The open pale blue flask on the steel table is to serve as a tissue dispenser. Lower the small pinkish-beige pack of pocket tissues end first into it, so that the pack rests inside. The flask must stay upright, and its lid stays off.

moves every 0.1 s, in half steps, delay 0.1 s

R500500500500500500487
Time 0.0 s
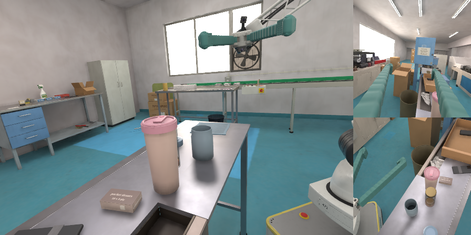C515 R547481377468507406405503533190e682419418

R484504501504496504500
R460510505512490508475
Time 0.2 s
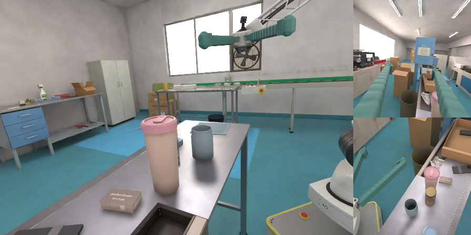C515 R545481378469508405405500531186e680419418

R430520510520482513500
R410526513523478519500
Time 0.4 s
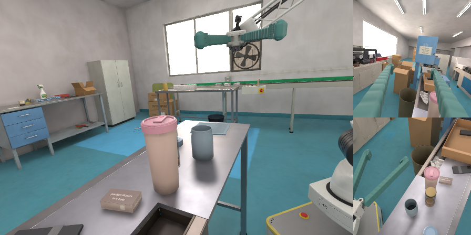C515 R540483378474513404403495525173e671419423

R393534515527476523479
R387536514529474525500
